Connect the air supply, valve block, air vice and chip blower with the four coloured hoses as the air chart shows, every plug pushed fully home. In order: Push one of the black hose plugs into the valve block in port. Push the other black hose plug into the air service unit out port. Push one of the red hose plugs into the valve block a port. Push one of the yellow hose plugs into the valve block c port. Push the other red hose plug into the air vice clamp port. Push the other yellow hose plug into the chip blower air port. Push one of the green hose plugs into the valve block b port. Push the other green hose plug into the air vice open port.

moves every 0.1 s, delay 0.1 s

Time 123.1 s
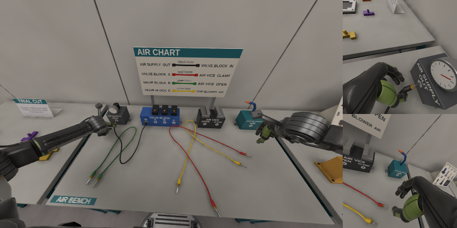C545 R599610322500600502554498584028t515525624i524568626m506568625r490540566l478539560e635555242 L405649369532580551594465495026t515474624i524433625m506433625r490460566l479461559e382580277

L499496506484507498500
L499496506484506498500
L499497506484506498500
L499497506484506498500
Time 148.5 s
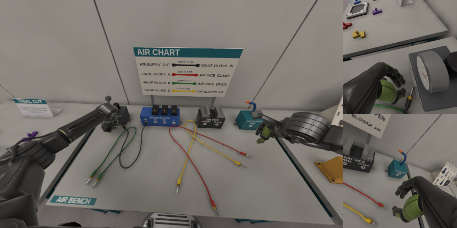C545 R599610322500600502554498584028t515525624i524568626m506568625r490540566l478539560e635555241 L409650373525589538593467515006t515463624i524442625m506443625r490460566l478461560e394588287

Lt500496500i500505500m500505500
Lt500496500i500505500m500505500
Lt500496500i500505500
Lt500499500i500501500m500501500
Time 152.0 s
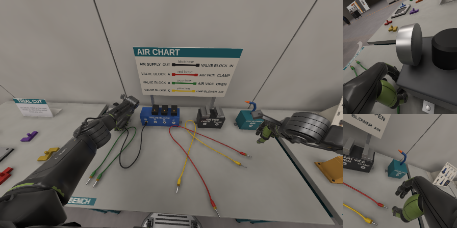C545 R599609322500600502554498584028t515525624i524568626m506568625r490540566l478539560e635555241 L419656375492598519577494563032t515477625i524429625m506430625r490460566l478461560e432587309

hold
hold
hold
L498499498
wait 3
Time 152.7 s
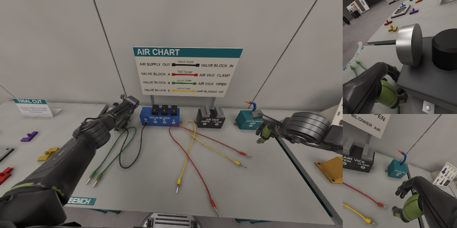C545 R599609322500600502554498584028t515525624i524568626m506568625r490540566l478539560e635555241 L418655375492598519577494563032t515477625i524429625m506430625r490460566l478461560e431587309

L499500499t500495500i500505500m500505500
L499501499
Lt500495500i500505500m500505500
Lt500495500i500505500m500505500
Lt500496500i500505500m500505500
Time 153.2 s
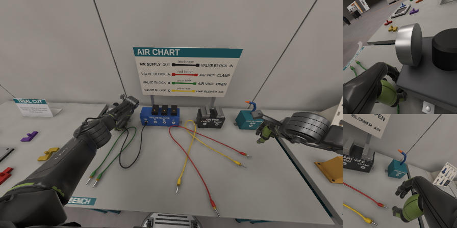C545 R599609322500600502554498584028t515525624i524568626m506568625r490540566l478539560e635555241 L418656375492598519577494563022t515472625i524435625m506435625r490460566l478461560e432587309

Lt500496500i500505500m500504500
L499500498t500495500i500505500m500504501
Lt500495500i500505500m500504501
Lt500500499i500500499m500504501
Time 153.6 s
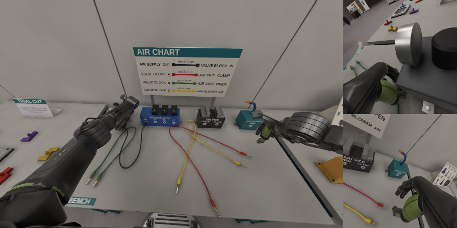C545 R599609322500600502554498584028t515525624i524568626m506568625r490540566l478539560e635555241 L418656375492598519577494563013t515468625i524439626m506440625r490460566l478461560e432587309

Lt500501499i500500499m500505500
L500501498t500498499i500502499m500501499
L500501497t500490498i499505499m500502499r500500499
L499500496t501484496i499507498m499503498r500500497l501499498
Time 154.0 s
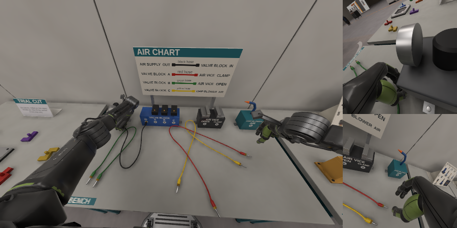C545 R599609322500600502554498584028t515525624i524568626m506568625r490540566l478539560e635555241 L418656374492598519577494563012t515469624i524440625m507444625r490460566l478461560e431588308

L498500495t501482495i498508498m499505498
Lr500500497l501499497
Lm500506497r500500497
L499500498l501500498
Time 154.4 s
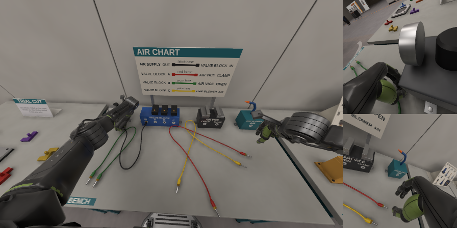C545 R599609322500600502554498584028t515525624i524568626m506568625r490540566l478539560e635555241 L418656374492598519577494563009t515466624i523441625m506443625r490459563l479460557e429588308

Lr500500497l500500498
hold
L497498494500501499500t502485495i499508497r500500497l500500498
L495496488499502499500
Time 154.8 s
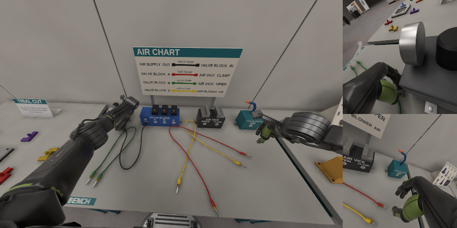C545 R599609322500600502554498584028t515525624i524568626m506568625r490540566l478539560e635555241 L418656373493598519578493563009t515466624i523441625m506443625r490460560l479460555e427589307

L489496481497505499500r500499497l500499498
L485497477495509498500
L482497475494510497500e465499484
L482498476494510497500r500499499l500499499
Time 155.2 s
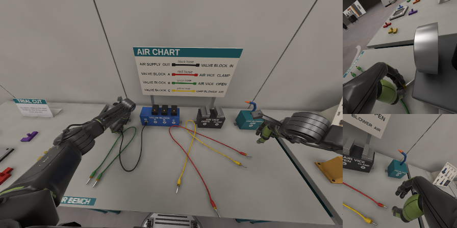C545 R599609322500600502554498584028t515525624i524568626m506568625r490540566l478539560e635554241 L414655365496599515583495555008t515466624i524442625m506443625r490459557l478459552e412590300

L482499475493510497500
L484499476493510497500
L487500482495508498500r499499499
L491503486496506498500
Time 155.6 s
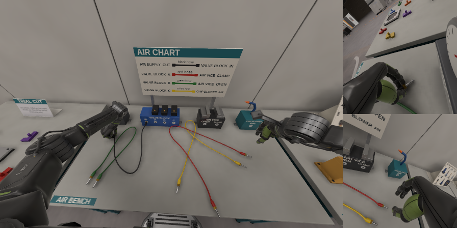C545 R599610322500600502554498584028t515525624i524568626m506568625r490540566l478539560e635555241 L407655354502600506590496542008t515466624i524442625m506443625r490458556l478458552e401590293

L494505489497505499500
L495505492498504499500
L496504495
hold
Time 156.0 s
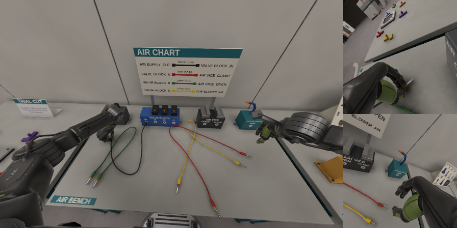C545 R599610322500600502554498584028t515525624i524568626m506568625r490540566l478539560e635555242 L404656351504600502593495536008t515466624i524442625m506444625r490457556l478458551e398590290

L498503498499500500500
hold
Lt501481494i498509498m499506498
Lt503473489i498512495m499510495
Lt503472489i498513495
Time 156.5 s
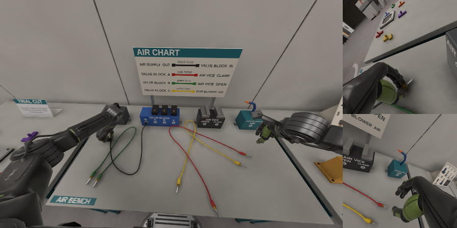C545 R599610322500600502554498584028t515525624i524568626m506568625r490540566l478539560e635555242 L404656351504600502593495536008t515466624i523442625m506444625r490457556l478458551e397590290

L499502498
L499501498
L498498498
L498494498500501499500
